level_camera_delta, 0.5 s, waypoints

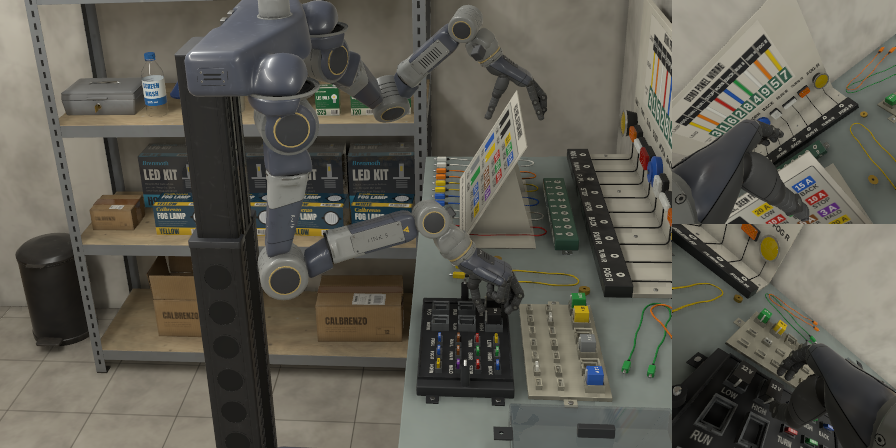R 269 970 1615, 6 100 -1, 99 -6 -14, 37, tips 14 21 124, 24 73 126, 7 73 125, -10 43 57, -22 41 52. L 373 712 2029, 0 100 0, -99 0 13, 96, tips 15 12 123, 21 -106 124, 4 -106 125, -13 -107 122, -28 -104 102. Base. Camera 1035, -2 43 90, 100 5 0

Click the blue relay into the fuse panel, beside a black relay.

R579489397500499500503t501498500i499502500m499501500r500498508l501498507 L500500500 B500500500
